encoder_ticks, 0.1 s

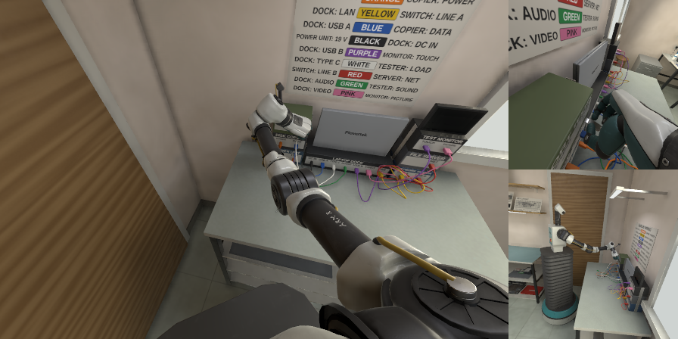R joints 55 7 41 -43 -91 122, 622 -446 999, 36 -28 -89, -52 -85 5, 2, tips 19 34 108, 18 56 109, 7 45 63, -10 43 56, -22 42 51. Torso joints 396. Base. Head -21 47. Camera 74 -33 1498, 63 -25 -74, -37 -93 0
2672,2128,2514,1558,1011,3433,2,19,34,108,18,56,109,7,45,63,-10,43,56,-22,42,51,396,0,0,2048,1804,2578

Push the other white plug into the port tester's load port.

2593,2096,2639,1535,978,3365,0,22,57,92,23,37,94,7,45,63,-11,42,56,-21,41,52,396,0,0,2048,1803,2578
